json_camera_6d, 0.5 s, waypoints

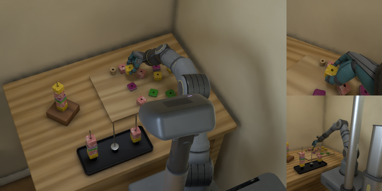R -56 -112 1725, -49 65 58, -32 -75 58, 17, tips 13 18 105, 13 58 105, 6 36 57. Base. Camera 1368, 2 -62 -79
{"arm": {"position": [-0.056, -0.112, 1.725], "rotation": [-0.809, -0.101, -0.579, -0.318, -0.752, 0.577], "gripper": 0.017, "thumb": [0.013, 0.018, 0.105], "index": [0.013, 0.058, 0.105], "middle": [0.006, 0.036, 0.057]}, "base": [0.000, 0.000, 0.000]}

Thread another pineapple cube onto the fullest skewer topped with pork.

{"arm": {"position": [-0.095, -0.072, 1.581], "rotation": [-0.527, 0.222, -0.820, -0.784, -0.498, 0.370], "gripper": 0.002, "thumb": [0.013, 0.026, 0.103], "index": [0.014, 0.050, 0.103], "middle": [0.006, 0.036, 0.053]}, "base": [0.000, 0.000, 0.000]}
